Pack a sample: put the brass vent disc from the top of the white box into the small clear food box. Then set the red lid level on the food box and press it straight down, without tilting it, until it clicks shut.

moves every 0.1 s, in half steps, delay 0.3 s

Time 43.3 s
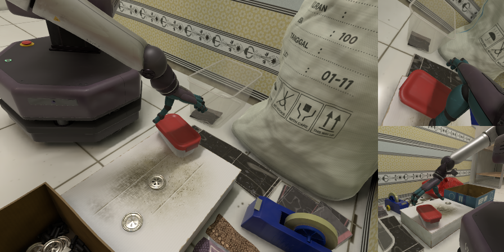C539 R502604396499600498580502560096t515465608i521629607m504630608r487631605l470623586e412503357

R462462519
R482482509
hold
hold
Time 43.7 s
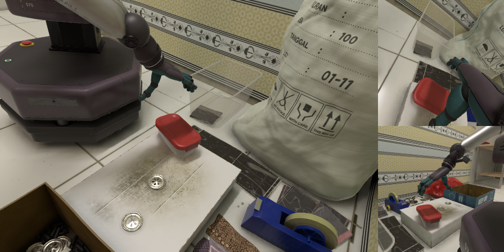C539 R492592401499600498580502560096t515463606i521630607m504630608r487631604l469625583e403491358

hold
hold
hold
hold
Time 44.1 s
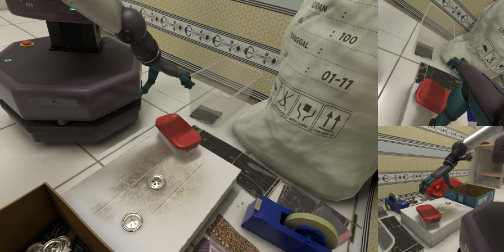C539 R491592401498600498580502560096t515463606i521630607m504630608r487631604l469625583e403490358

hold
R498498501
hold
hold
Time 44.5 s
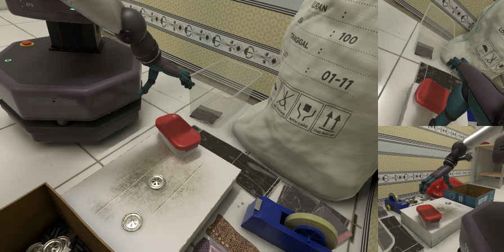C539 R491592401498600498580502560096t515463606i521630607m504630608r487631604l469625583e403490358

done
